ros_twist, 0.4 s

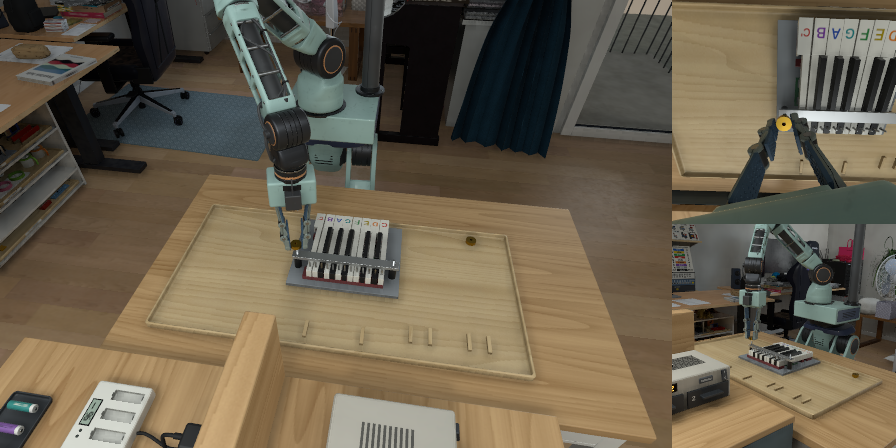R 500 23 107, 1 0 -100, -29 96 -1, 25. Base. Camera 1160 209 779, -73 -10 -68, -15 99 0

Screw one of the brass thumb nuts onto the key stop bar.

twist: {linear: {x: -0.001, y: 0.000, z: -0.003}, angular: {x: 0.00, y: 0.02, z: 0.02}}
gripper: {position: 0.000}
cmd_vel: {linear: {x: 0.000, y: 0.000}, angular: {z: 0.000}}
